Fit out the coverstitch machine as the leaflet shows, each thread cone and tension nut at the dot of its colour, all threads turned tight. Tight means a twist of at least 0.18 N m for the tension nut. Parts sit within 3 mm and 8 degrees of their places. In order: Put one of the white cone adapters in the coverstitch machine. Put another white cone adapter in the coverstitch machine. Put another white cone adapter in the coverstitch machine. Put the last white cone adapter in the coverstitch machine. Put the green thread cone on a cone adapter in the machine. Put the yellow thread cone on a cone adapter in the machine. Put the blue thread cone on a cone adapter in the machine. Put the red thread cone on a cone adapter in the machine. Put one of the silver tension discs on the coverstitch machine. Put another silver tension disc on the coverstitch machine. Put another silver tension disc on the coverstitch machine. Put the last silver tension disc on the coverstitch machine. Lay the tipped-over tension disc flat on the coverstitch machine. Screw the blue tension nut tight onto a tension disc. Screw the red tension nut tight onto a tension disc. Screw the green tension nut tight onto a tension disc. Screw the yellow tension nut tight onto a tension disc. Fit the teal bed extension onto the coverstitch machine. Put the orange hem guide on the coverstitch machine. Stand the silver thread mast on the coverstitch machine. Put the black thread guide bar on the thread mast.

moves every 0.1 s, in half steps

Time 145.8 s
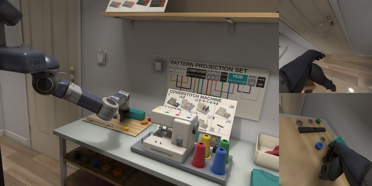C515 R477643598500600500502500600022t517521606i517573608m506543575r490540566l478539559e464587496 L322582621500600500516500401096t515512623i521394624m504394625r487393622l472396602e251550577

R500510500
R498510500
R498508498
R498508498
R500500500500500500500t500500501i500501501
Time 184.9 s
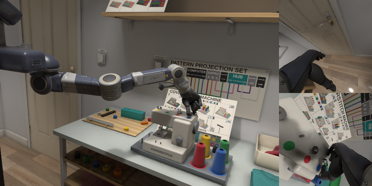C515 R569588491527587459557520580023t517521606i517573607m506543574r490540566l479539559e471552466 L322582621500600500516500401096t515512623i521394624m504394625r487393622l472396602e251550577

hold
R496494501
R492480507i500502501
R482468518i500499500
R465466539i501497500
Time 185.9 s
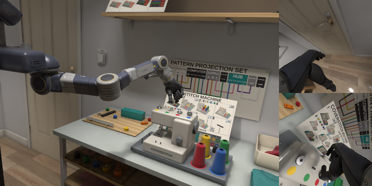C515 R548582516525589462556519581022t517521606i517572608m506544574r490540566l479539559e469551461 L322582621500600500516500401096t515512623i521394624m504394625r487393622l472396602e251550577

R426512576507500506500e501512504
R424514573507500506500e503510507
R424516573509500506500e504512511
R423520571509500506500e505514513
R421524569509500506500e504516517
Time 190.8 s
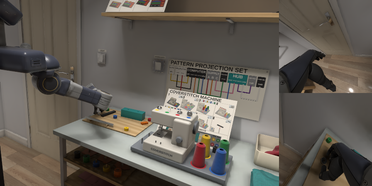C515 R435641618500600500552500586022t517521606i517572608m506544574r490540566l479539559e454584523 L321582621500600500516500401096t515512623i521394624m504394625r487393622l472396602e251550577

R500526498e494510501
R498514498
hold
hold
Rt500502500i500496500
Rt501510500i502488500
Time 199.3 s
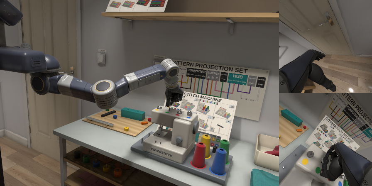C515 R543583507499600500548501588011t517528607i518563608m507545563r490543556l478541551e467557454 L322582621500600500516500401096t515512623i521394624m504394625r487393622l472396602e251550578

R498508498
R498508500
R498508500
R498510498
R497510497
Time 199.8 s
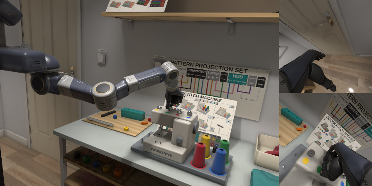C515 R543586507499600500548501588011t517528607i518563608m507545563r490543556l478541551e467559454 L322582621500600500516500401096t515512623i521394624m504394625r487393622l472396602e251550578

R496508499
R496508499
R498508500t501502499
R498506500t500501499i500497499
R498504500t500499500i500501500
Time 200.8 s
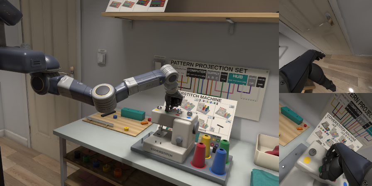C515 R543589507499600500548501588019t516523607i517568608m507544563r490543556l478541551e466561453 L322582621500600500516500401096t515512623i521394624m504394625r487393622l472396602e251550578

Rm500499509r500498507l501497504
Rt500500499l501499506
Rm500500505r500500503l500500504
R498500498r500500502l501500503
Rr500500502l500500502
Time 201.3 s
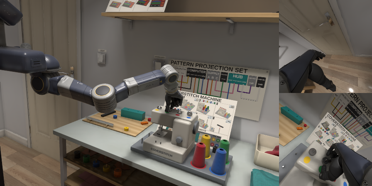C515 R543589507499600500548501588022t516521606i517573608m507543574r490540563l479539558e466561453 L322582621500600500516500401096t515512623i521394624m504394625r487393622l472396602e251550578

R496500499
Rr500500502l500500502
hold
R498498498
hold
hold
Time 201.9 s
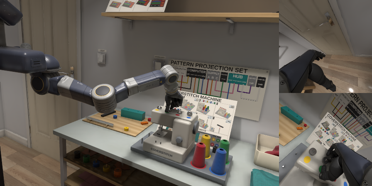C515 R543589507499600500548501588022t516521606i517573608m507543574r490540566l478539560e466561453 L322582621500600500516500401096t515512623i521394624m504394625r487393622l472396602e251550578

R496478499500496500500
R492460500500492500500
R476458507500484500500
R462464512500478500500
R456462515500472500500
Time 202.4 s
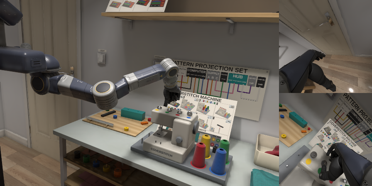C515 R539581508499600500538501593022t516521606i517573608m507543574r490540566l478539560e467558454 L322582621500600500516500401096t515512623i521394624m504394625r487393622l472396602e251550577

R453462516500470500500
R451466516500470500500
R451468516500472500500e498488498
R458474513500480500500e499488496
R465482511500488500500
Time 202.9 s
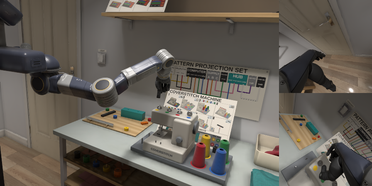C515 R527573513500600499513501599022t516521606i517573608m507543574r490540566l478539560e467555454 L322582621500600500516500401096t515512623i521394624m504394625r487393622l472396602e251550578

R478492505
R492496500500498502500
hold
hold
B500499500
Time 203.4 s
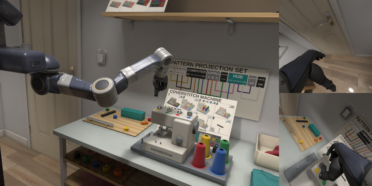C515 R524572514499600499510501600022t516521606i517573608m507543574r490540566l478539560e467555453 L322582621500600500516500401096t515512623i521394624m504394625r487393622l472396602e251550578

B499493499
B497482498
B494469498
R510506492502500500500 B492459497
B491451495
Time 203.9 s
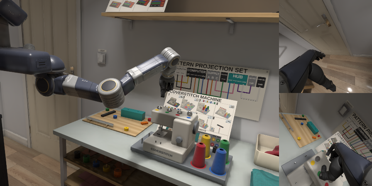C515 R534571507500600499510501599022t516521606i517573608m507543574r490540566l478539560e477555446 L333583615500600500515500401096t515512623i521394624m504394625r487393622l472396602e262550572

B491446494
B490444495
B490446496
B491452496
B493460496
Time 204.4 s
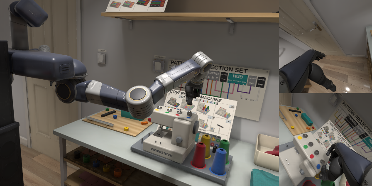C515 R560572488499600500512500599022t516521606i517573608m507543574r490540566l478539560e502555428 L360582600500600500514500401096t515512623i521394624m504394625r487393622l472396602e290550557

B495469497
B497481498
hold
hold
hold
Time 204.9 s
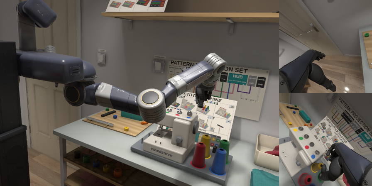C515 R570572481500600499513501599022t516521606i517573608m507543574r490540566l478539560e510555422 L371582594500600500513500401096t515512623i521394624m504394625r487393622l472396602e298550553

hold
hold
hold
hold
hold
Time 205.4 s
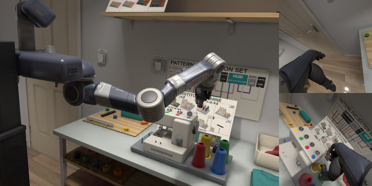C515 R570572480500600500513501599022t516521606i517573608m507543574r490540566l478539560e510555422 L371582594500600500513500401096t515512623i521394624m504394625r487393622l472396602e298550553

R494496501
hold
hold
hold
hold
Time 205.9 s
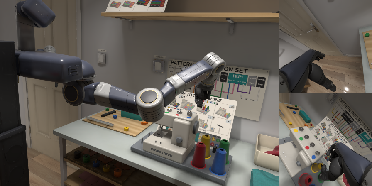C515 R569572481500600499513501599022t516521606i517573608m507543574r490540566l478539560e510555422 L371582594500600500513500401096t515512623i521394624m504394625r487393622l472396602e298550553

hold
hold
R496494499503494497500t500498500i500502499
R494490501506486491500
R491492504507478487500i500501500
R489496506510472484500
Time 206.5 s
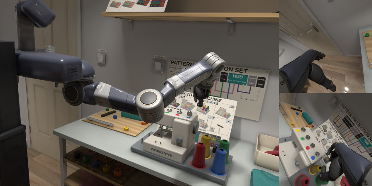C515 R569571481504600503506497600025t516519606i517574607m507543574r490540566l478539560e510556422 L371582594500600500513500401096t515512623i521394624m504394625r487393622l472396602e298550553

R489500506510470484500
R489502504510470484500
R489504502512470482500
R490504500512470482500
R490506500510468484500e498512500
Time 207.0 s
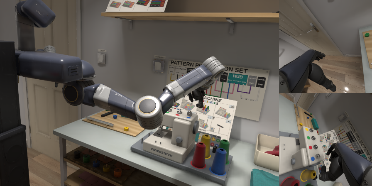C515 R567572483519597517473488596025t516519606i517574608m507543574r490540566l478539560e509562421 L371582594500600500513500401096t515512623i521394624m504394625r487393622l472396602e298550553

R492506500510468484500e496510499
R492508498510470484500
R492508498510470484500
R494508501512470482500
R492506500512470482500
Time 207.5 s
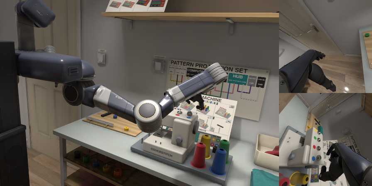C515 R566574484527590534444486581025t516519606i517574608m507543574r490540566l478539560e509566422 L371582594500600500513500401096t515512623i521394624m504394625r487393622l472396602e298550553

R492506498510470484500
R492506498510470484500
R492506498510470482500
R491506496510470482500
R489506494510470484500e502498502
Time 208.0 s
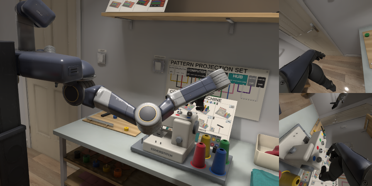C515 R564576484529581551421491560025t516519606i517574608m507543574r490540566l478539560e509568424 L371582594500600500513500401096t515512623i521394624m504394625r487393622l472396602e298550553

R489504494510470484500
R489504494510470484500
R490506498510472484500
R496508501507478487500
R497508503506486493500
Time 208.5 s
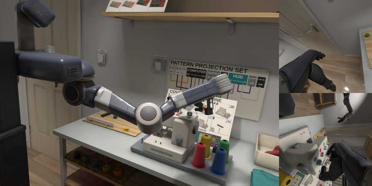C515 R562578484525572565407499536025t516519606i517574608m507543574r490540566l478539560e510568425 L371582594500600500513500401096t515512623i521394624m504394625r487393622l472396602e298550553

R497504503503494497500
hold
hold
hold
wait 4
R500502500507500497500
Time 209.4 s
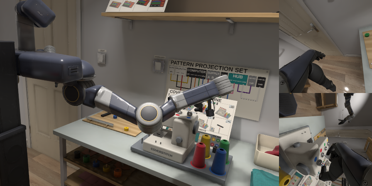C515 R562578485524571567406500534025t516519606i517574608m507543574r490540566l478539560e510569426 L371582594500600500513500401096t515512623i521394624m504394625r487393622l472396602e298550553

R501508504513500495500
R501514506520500492500
R502516509527500490500
R502518509527500490500
R502518511522500493500
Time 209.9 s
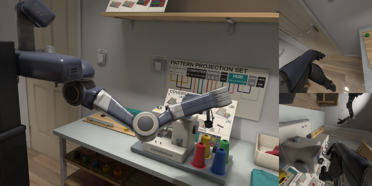C515 R564582488529554579406500534025t516519606i517574608m507543574r490540566l478539560e507578425 L371582594500600500513500401096t515512623i521394624m504394625r487393622l472396602e298550553

R503516515515500495500
R504514517509498498500
R504512519e502500509
R504512517500500498500
R502506511
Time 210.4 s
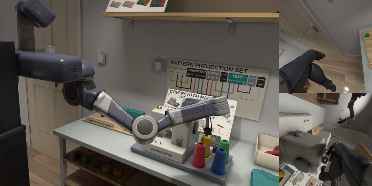C515 R565586493529547583406500533025t516519606i517574608m507543574r490540566l478539560e507581427 L371582594500600500513500401096t515512623i521394624m504394625r487393622l472396602e298550553

hold
hold
Rt500503500i500496500
Rt501511500i501488500
Ri501488500
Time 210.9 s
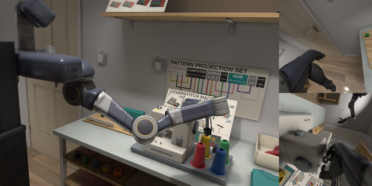C515 R565586493529547583406500533020t517522606i517570608m507543574r490540566l478539560e507581428 L371582594500600500513500401096t515512623i521394624m504394625r487393622l472396602e298550553

Ri501490500
Rt500504501i500497500
Rt499496499i500498498l501500499
Rt500498498i501496497m500500497r500500497l501500497
R498498500t500499498
